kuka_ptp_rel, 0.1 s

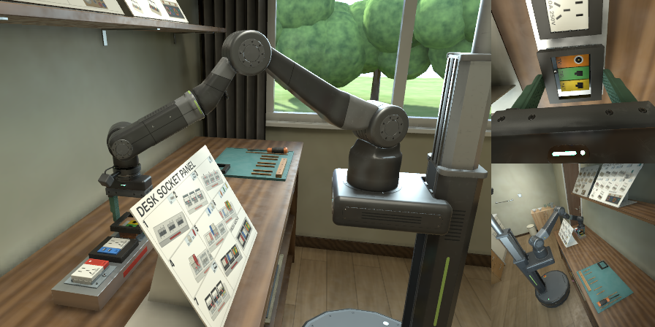R joints -28 70 47 0 64 118, 701 261 85, 0 -1 -100, 100 1 0, 85. Torso joints 520. Base. Camera 215 1068 541, 20 -93 -32, -98 -21 0

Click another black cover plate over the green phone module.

GRIP(75.2)
